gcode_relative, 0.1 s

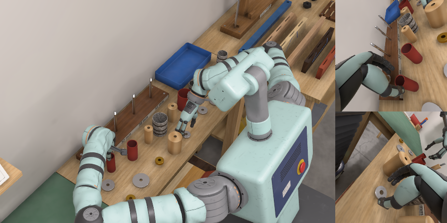R 407 -132 37, 0 0 -100, 13 99 0, 42, tips 13 12 104, 18 67 105, 4 67 105. L 533 149 98, 0 0 -100, -50 86 0, 41, tips 13 -12 105, 18 -66 105, 4 -67 105. Base. Camera -168 884 1350, 38 -58 -72, -82 -57 3

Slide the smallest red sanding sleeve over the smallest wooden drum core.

T1 G91 G1 X0.0 Y0.0 Z0.0 A0.0 B0.0 C0.0 S41.9
T2 G91 G1 X0.1 Y0.6 Z-6.5 A0.0 B0.0 C0.0 S41.4
